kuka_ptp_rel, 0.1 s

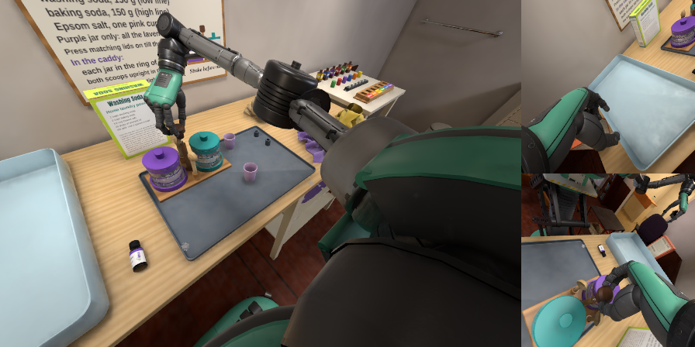R joints 93 24 -71 38 111 -108 -102, 579 -194 190, 0 0 -100, -54 84 0, 28, tips 14 25 124, 23 67 126, 6 67 125, -10 43 56, -22 42 51. L joints -6 75 46 120 89 -88 7, 407 386 299, -1 -1 -100, -97 26 1, 29, tips 15 -17 124, 15 -78 125, 6 -44 74, -10 -40 66, -22 -39 59. Torso joints 244. Base. Head -42 42. Camera 116 -56 495, 46 -50 -73, -66 -74 8

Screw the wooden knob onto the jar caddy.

R: PTP_REL {A1 1.41, A2 0.21, A3 -4.40, A4 -0.08, A5 3.63, A6 1.12, A7 -0.68}
R: GRIP(13.2)
L: PTP_REL {A1 -0.06, A2 -0.05, A3 -0.06, A4 0.05, A5 -0.07, A6 0.06, A7 0.00}
L: GRIP(28.9)
